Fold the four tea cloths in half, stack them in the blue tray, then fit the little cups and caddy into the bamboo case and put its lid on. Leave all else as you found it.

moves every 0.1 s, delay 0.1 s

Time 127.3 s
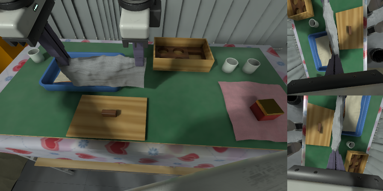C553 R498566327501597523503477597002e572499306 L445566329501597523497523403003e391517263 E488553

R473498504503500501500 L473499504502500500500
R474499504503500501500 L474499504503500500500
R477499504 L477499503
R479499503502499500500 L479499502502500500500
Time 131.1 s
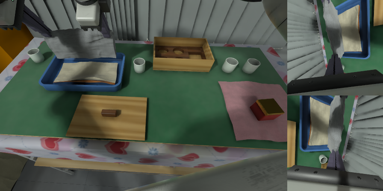C553 R471568369502585552502448585002e539507306 L418568370502585552498552415003e391525266 E488553

R496513521506500500500 L497512521505500500500
R497517513 L498517513503500500500
R499519506 L499519506
R500518502 L500518501
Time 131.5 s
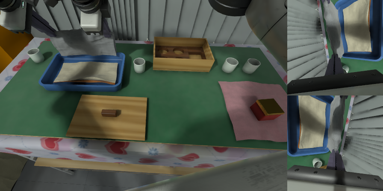C553 R470573375502582557502443582002e537511306 L417573376501583556498556417003e393528268 E488553

R500514500 L500514500
R500510499 L500510500
R500506499 L500505499
R500503498 L500502498
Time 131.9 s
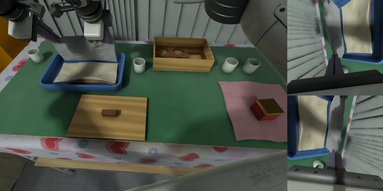C553 R469579375502582557502443582002e537514307 L417579376501583556498556417003e393531267 E488553

R500501496 L500502495
R500502492 L500503491
R500503489499500500500 L499504488e492498493
R500504487 L499504487499500500500
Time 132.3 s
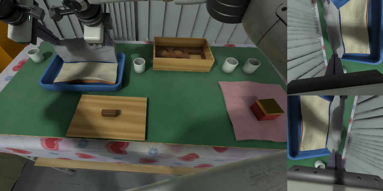C553 R469580373502582557502443582002e538514307 L417580373501583556498556417003e391532266 E488553

R500504486499500500500 L500504486
R500505485e501494499 L500505486498500500500
R500505486498500499500 L499505486
R499506486 L500506486
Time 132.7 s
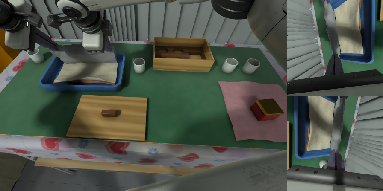C553 R469583366502583556502444583002e539512307 L417582367501584555498555416003e387532262 E488553

R499506486498500500500 L500507487499500500500
R500507487 L500507487498500500500
R500507487 L499507487
R500508488499500500500 L500508488499500500500
